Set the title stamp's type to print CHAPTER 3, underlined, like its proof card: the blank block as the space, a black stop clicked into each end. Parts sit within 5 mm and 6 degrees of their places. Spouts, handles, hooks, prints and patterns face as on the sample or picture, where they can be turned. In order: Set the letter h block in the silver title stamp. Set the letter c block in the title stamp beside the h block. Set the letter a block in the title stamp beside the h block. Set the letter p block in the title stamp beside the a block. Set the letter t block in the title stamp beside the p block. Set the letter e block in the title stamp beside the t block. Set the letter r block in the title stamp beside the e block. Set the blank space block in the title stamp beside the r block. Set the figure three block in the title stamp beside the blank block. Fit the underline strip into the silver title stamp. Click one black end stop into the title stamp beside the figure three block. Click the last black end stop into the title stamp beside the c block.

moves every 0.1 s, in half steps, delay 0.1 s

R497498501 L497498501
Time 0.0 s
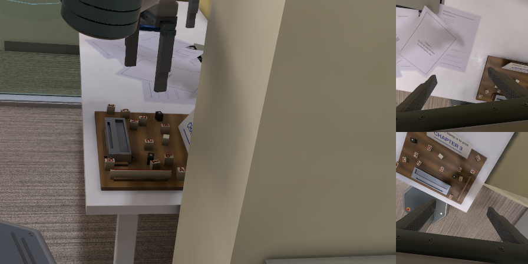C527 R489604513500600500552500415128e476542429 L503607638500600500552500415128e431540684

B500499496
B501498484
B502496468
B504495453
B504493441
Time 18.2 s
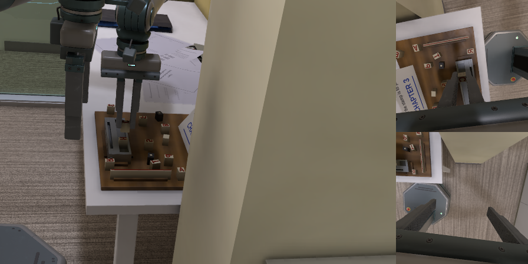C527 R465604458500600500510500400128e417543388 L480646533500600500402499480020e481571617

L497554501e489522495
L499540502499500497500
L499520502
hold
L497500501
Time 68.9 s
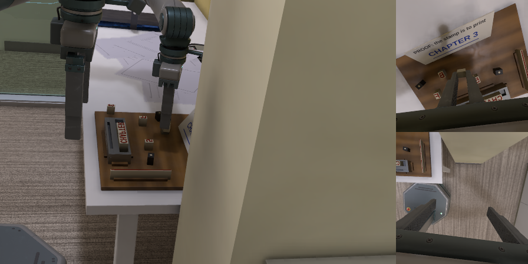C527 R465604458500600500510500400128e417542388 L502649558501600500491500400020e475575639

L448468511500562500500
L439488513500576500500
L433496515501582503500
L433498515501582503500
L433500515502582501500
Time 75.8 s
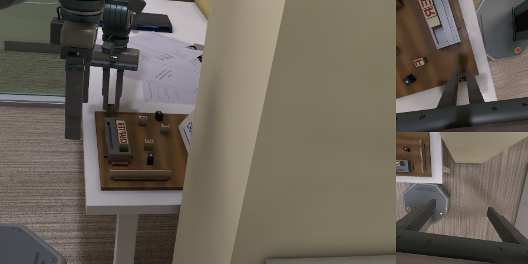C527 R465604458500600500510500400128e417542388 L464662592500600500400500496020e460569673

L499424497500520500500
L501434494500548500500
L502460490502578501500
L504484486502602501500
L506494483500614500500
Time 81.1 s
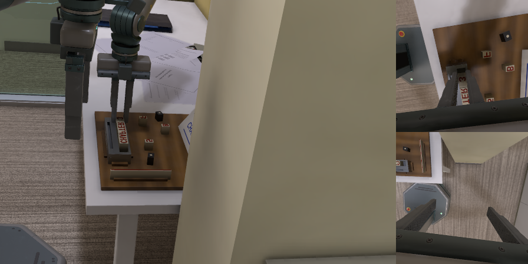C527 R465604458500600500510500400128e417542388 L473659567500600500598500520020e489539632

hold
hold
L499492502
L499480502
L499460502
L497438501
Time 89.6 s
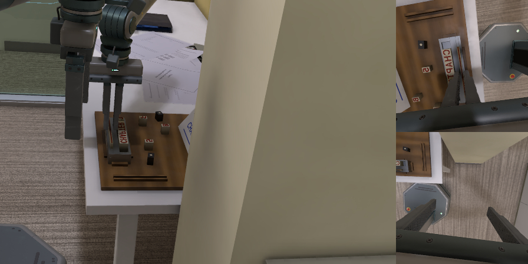C527 R465604458500600500510500400128e417542388 L469652549500600500402500480011e484561630

L530474549500540500519
L550490577500564500500
L567496602500584500500e497430582
L576498615500594500500e492424589
L578500621500598500500
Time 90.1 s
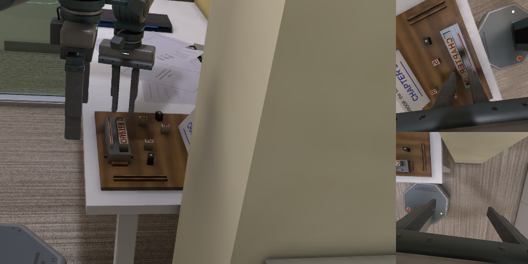C527 R465604458500600500510500400128e417543388 L479647562500600500402500519030e484548644

L580502621500600500500
L576512617500598500500
L573530609501590498500
L556540588501574498500
L538538560501550498500
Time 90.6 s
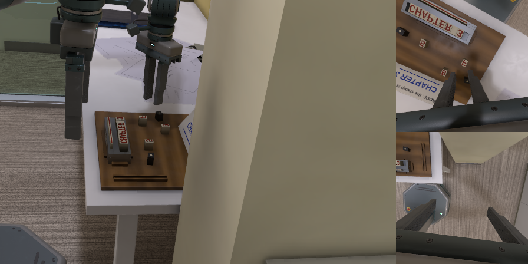C527 R465604458500600500510500400128e417542388 L495650587500600500437500578030e479540659

L520526533501528498500
hold
hold
hold
L499498502500500500500
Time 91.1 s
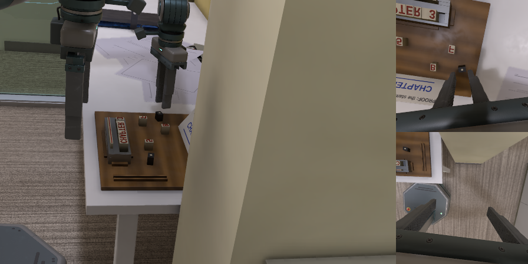C527 R465604458500600500510500400128e417542388 L499655592500600500452500588030e478540660

hold
L499498502
hold
L497500501
L497504501
L497514501500502500500
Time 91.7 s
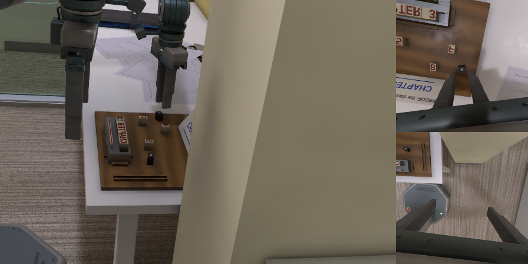C527 R465604458500600500510500400128e417542388 L500655592500600500452500588030e478541660

L496524503
L496532503e503518488
L497536501
L497530501
L497522501
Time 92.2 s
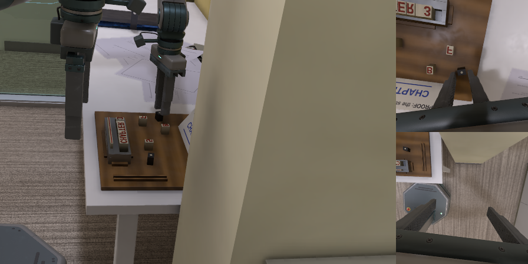C527 R465604458500600500510500400128e417542388 L499662592500600500453500588030e479544658

L497512501
L497506501
L497500501500500500479
hold
hold
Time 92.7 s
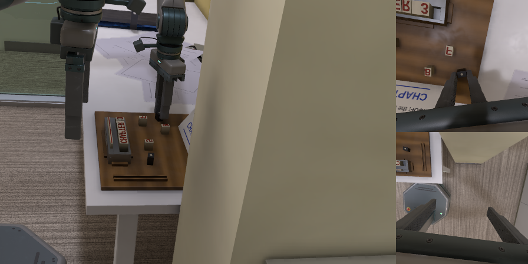C527 R465604458500600500510500400128e417542388 L499663592500600500453500588020e479546658

hold
L499492502
L499482502
L499458502
L497428501
L494408499
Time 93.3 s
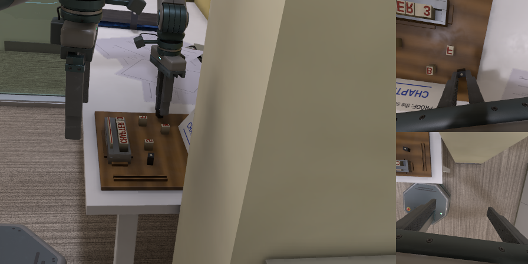C527 R465604458500600500510500400128e417542388 L499658592500600500453500588020e479542659

L489404495500498500500
L479426488500494500500e502454505
L470454479500490500500e505474494
L461480475499484502500e507490490
L456494471499476502500e508508484
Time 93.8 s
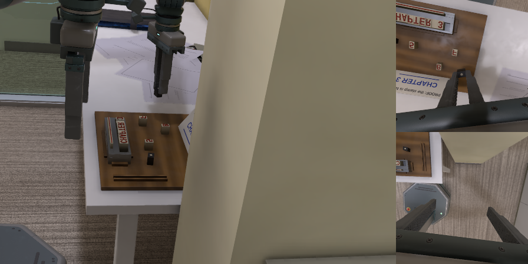C527 R465604458500600500510500400128e417542388 L495644589500600500448500585020e479533661

L454498470500468500500
L454498467500460500500
L454500467500454500500
L453500469500446500500
L455498468500440500500
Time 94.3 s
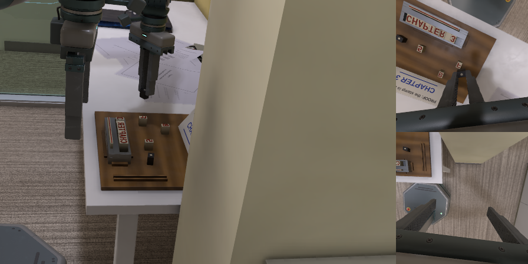C527 R465604458500600500510500400128e417542388 L486644582500600500425500566020e480537658

L454498470500432500500
L454500470500426500500
L455500468500418500500
L455500468498414499500e499542484
L458498472498414499500
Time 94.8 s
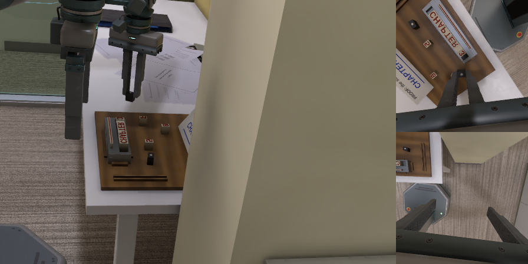C527 R465604458500600500510500400128e417542388 L476644575500600500401500517020e480546654

L466502478500428500500
L475512486499450502500
L487530494499472502500
L494552499
L497558501500494500500
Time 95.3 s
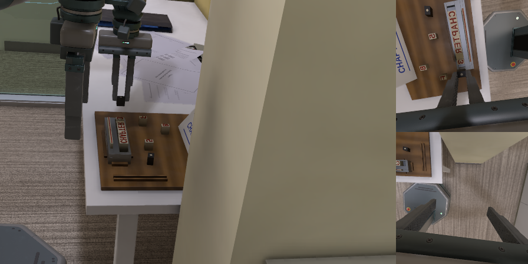C527 R465604458500600500510500400128e417542388 L472648572499600500402499481020e479554653

L497550501
L498530499
L497514501
hold
hold
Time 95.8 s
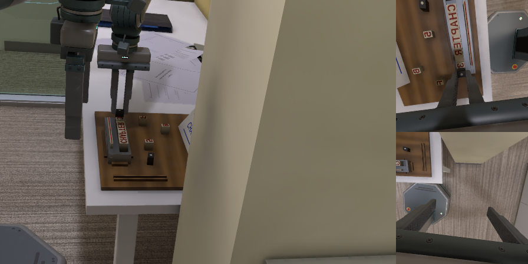C527 R465604458500600500510500400128e417542388 L472655572500600500402500480020e478559652

hold
L500500500
L501502498
L500506496
L499510497
L499512497
L498514499
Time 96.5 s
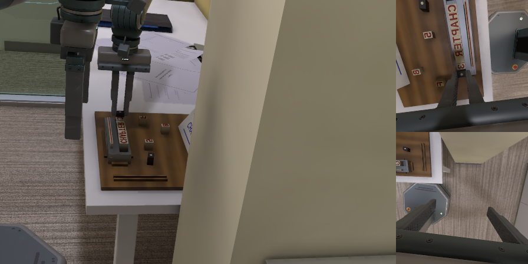C527 R465604458500600500510500400128e417542388 L472656571499600500402499480020e478560651

L499514502
L499514502
L499516502
L497524501
L497534501e497518492
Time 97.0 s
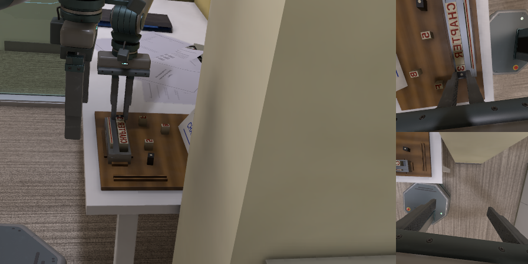C527 R465604458500600500510500400128e417542388 L472659571499600500402499480020e477562650

L498542504e495522491
L498544504501500498500e495524491
L498542504e494524493
L498528504
L498514504
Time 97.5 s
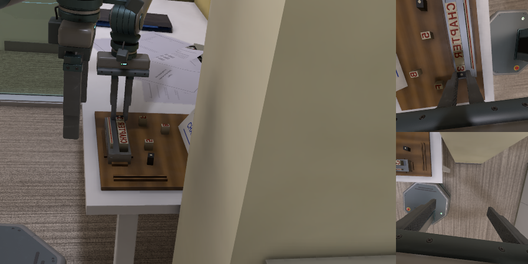C527 R465604458500600500510500400128e417543388 L472659571500600500402500480020e477561650

L498506504
L498500504
hold
L499498502
hold
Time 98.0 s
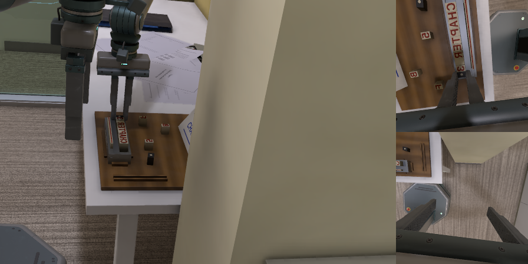C527 R465604458500600500510500400128e417543388 L472659571500600500402500480020e478561650

hold
hold
L499498502500500500510
hold
hold
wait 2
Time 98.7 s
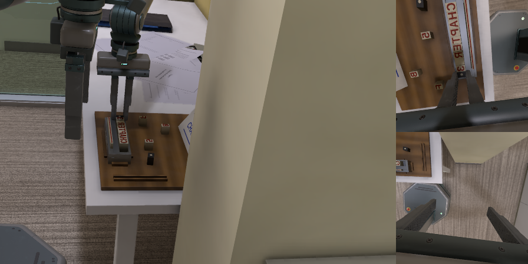C527 R465604458500600500510500400128e417542388 L472659571500600500402500480030e477561650

hold
L497494501
L497482501
L497462501
L497438501
L500434496500494500500
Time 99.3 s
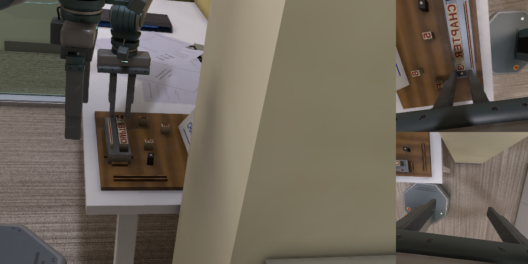C527 R465604458500600500510500400128e417542388 L472655571500600500402500480030e478558651

L509450486500484500500
L520474467500466500500
L535490448500446500500e516510452
L545496428500428500500
L552498421500418500500
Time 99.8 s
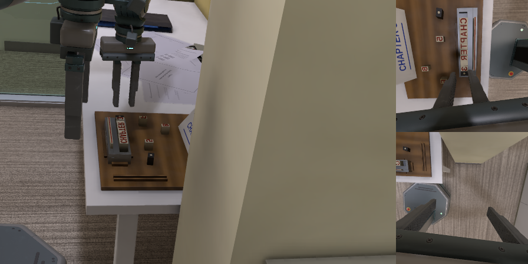C527 R465604458500600500510500400128e417542388 L476647565500600500409500459030e481557645

L553500414500412500500
L555498415498412499500
L555500415498412499500
L555500415498412499500e504530416
L554512417498414499500e501530412
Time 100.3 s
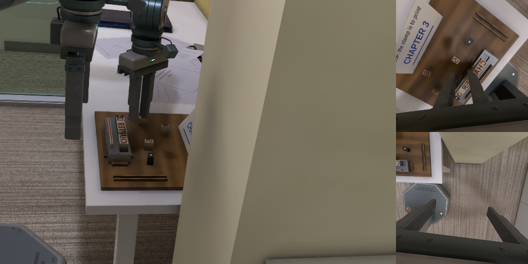C527 R465604458500600500510500400128e417542388 L488647546499600500452500412030e483565628

L550530422501420498500e496534414
L540542439501436498500
L526538459499458497500
L514526480499478497500
hold
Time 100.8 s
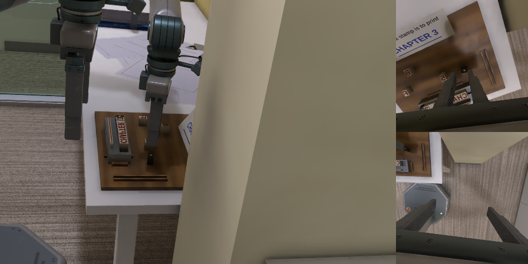C527 R465605457500600500510500400128e417543388 L497654532499600501499500400030e481571614

hold
L497500501498500499500
L497498501
hold
L499500502
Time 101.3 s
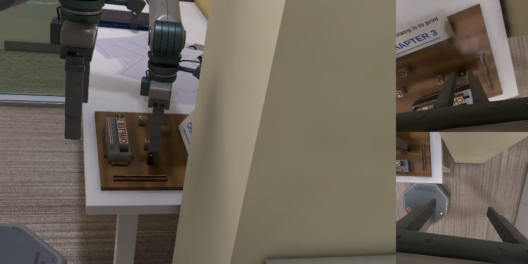C527 R465604458500600500510500400128e417543388 L498655532500600500501500400030e481572614

L499504502
L499514502
L497524501500502500500
L497532501
L497534501
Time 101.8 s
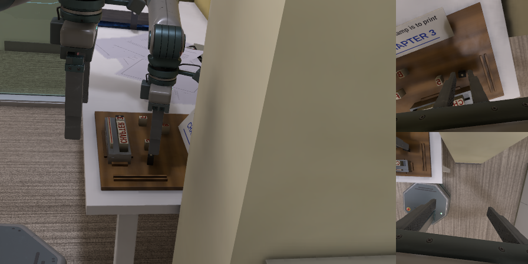C527 R465604458500600500510500400128e417543388 L498659532500600500500500400030e480573613

L499530502
L497522501
L499512502
hold
L497500501500500500480
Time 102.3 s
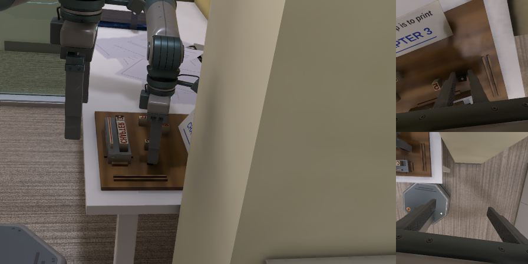C527 R465604458500600500510500400128e417543388 L498663532500600500500500400030e479576613

L497498501
hold
hold
L499490502
L499480502
L497462501
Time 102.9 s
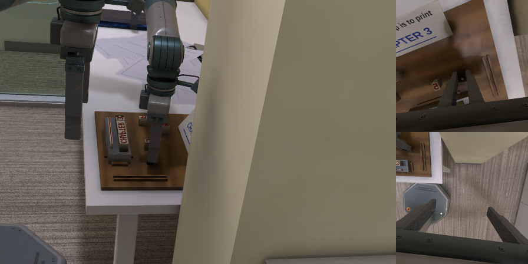C527 R465604458500600500510500400128e417543388 L498662532500600500500500400020e479576613

L497448501500502500500e514468507
L493448501500514500500
L485464500500530500500
L474482499500552500500
L466492497500570500500
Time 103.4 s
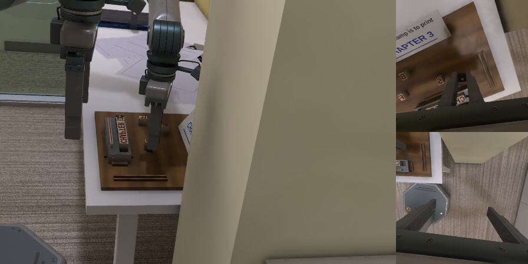C527 R465604458500600500510500400128e417542388 L496654531500600500485500401020e482570614

L462496496500584500500
L459498494500590500500e510478489
L457498493500594500500e510476487
L456498495500594500500e510474487
L456498495500592500500e510476487
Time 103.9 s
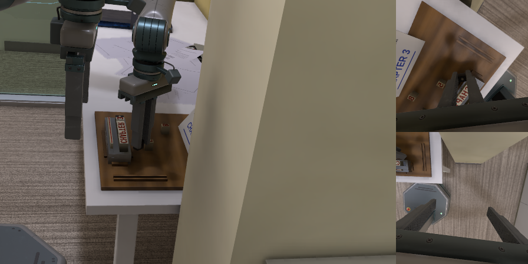C527 R465604458500600500510500400128e417542388 L488654530500600500428500431020e484566612

L458498496500590500500
L462498496500578500500
L472498498500560500500
L481500498499538502500
L489502499500520500500
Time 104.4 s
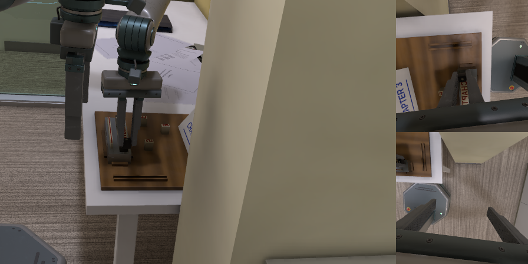C527 R465604458500600500510500400128e417543388 L481654529500600500403500477020e485562610

L496502500
L497502501
L499502502
hold
hold
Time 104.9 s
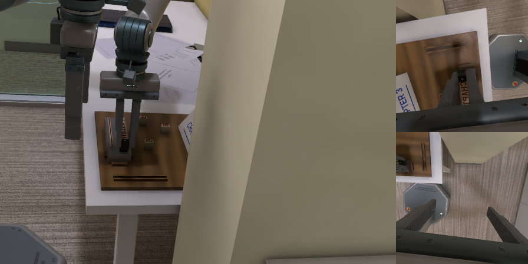C527 R465604458500600500510500400128e417543388 L481655529500600500402500480020e485562610

hold
L498500504
L497502507
L497506507
L497510507
L497514505
L498514504
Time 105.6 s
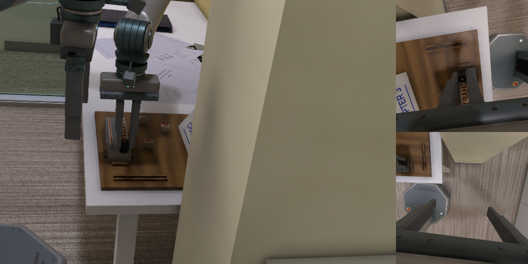C527 R465604458500600500510500400128e417543388 L480656530500600500402500480020e485563611

L496512503
L497512501
L497516501
L496524503
L496532503
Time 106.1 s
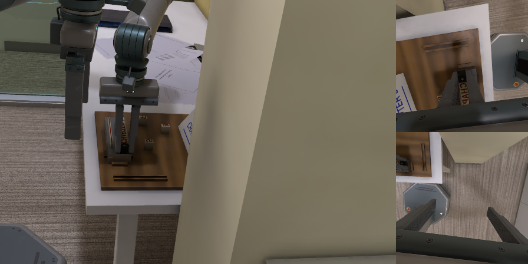C527 R465604458500600500510500400128e417543388 L480659530500600500402500480020e484565610

L496542503
L496544503
L496542503
L496528503
L496514503e498504504
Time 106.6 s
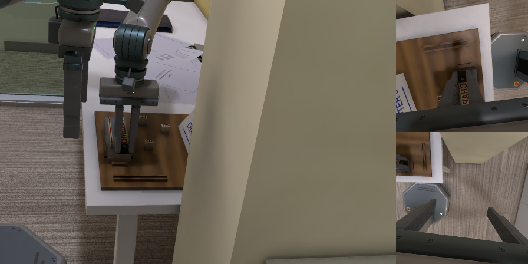C527 R465604458500600500510500400128e417543388 L481659530500600501402501480020e484565610

L496506503e501498503
L496500503
L496498503
hold
hold
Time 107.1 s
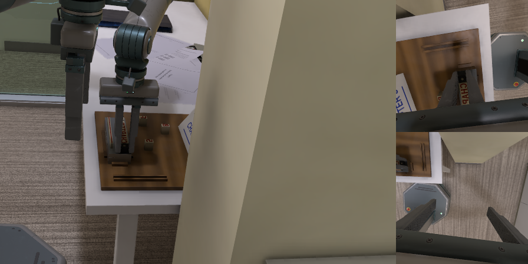C527 R465605458500600500510500400128e417543388 L481659530500600500402500480020e484564610

hold
hold
L496498503499500502510
hold
hold
hold
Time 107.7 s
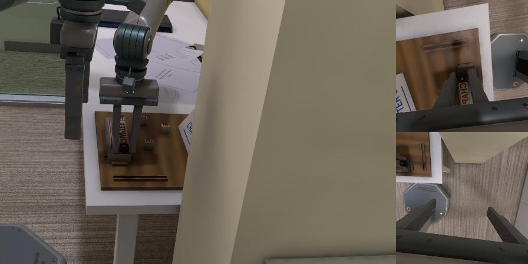C527 R465604458500600500510500400128e417543388 L480659530500600500402500480030e484564611

hold
L499488502
L499472502
L498440504
L496414509
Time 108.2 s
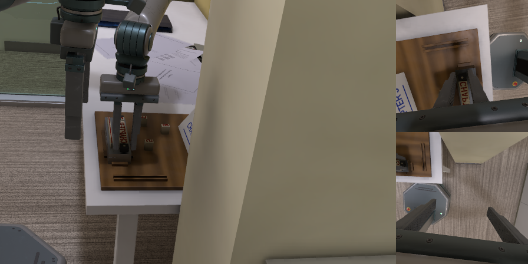C527 R465604458500600500510500400128e417543388 L480655530500600500402500480030e485562611

L493392525
L487386542e519428544
L483392556e517424554
L483404560500500500540e510434558
L484434548500500500540
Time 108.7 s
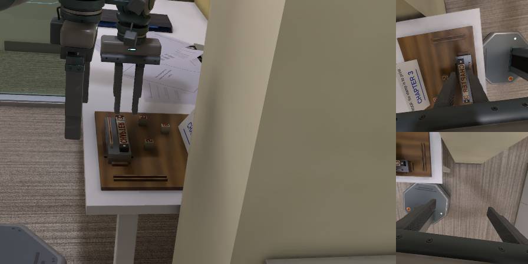C527 R465604458500600500510500400128e417542388 L478633538500600499402500480048e489548621

L489462532502500501533
hold
hold
hold
hold
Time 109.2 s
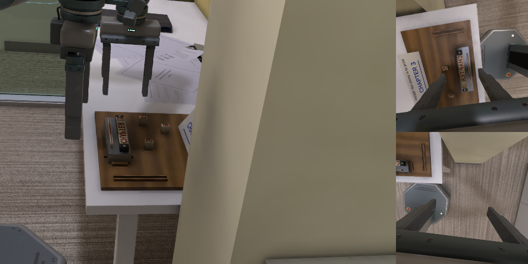C527 R465604458500600500510500400128e417542388 L477628542500600500402500480081e489545625

hold
hold
hold
hold
hold
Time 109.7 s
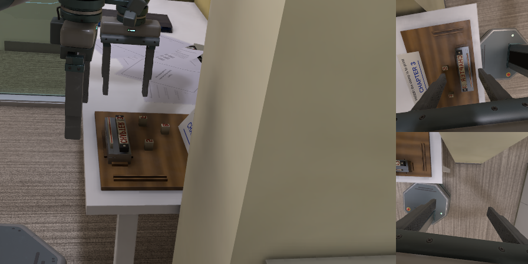C527 R465604458500600500510500400128e417542388 L477628542500600500402500480081e489545625

hold
hold
hold
hold
hold
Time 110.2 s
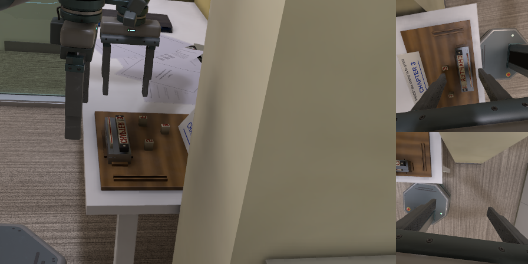C527 R465604458500600500510500400128e417542388 L477628542500600500402500480081e489545625

done
